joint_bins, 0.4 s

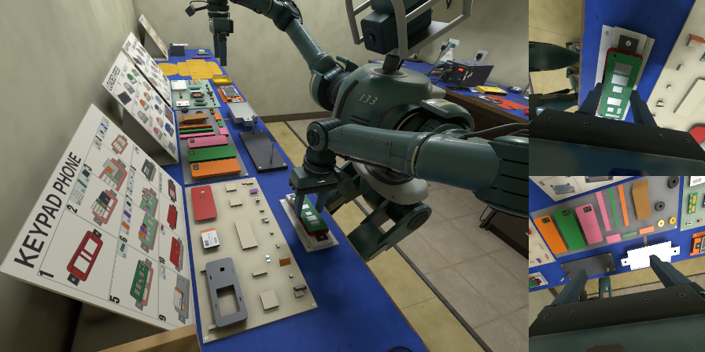R joints 152 49 -131 83 -55 105 -156, 433 -348 280, 0 0 -100, 0 -100 0, 110. L joints 126 53 -122 136 -77 74 -14, 312 189 39, 1 0 -100, 100 1 1, 49. Torso joints 245. Base. Camera 580 596 480, -27 -76 -59, -95 30 5

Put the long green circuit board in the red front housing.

128 128 128 128 128 128 128 255 126 128 127 129 125 127 129 108 128 128 128 128
